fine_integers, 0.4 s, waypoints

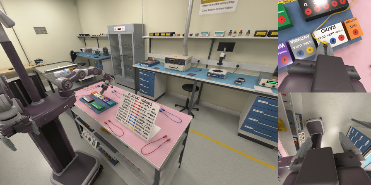R 309 -274 298, 0 0 -100, 0 -100 0, 94. L 49 629 58, -46 -37 -81, -61 79 -1, 11. Base. Camera 1013 -444 773, -33 82 -47, 93 36 -3
30875,-27371,29786,31414,4,-9,9400,4873,62897,5841,8205,-23942,2771,1144,0,0,0

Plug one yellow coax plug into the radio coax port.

30863,-27380,29785,31415,2,-10,9400,4849,62802,4706,8212,-24011,2761,33,6,0,-6
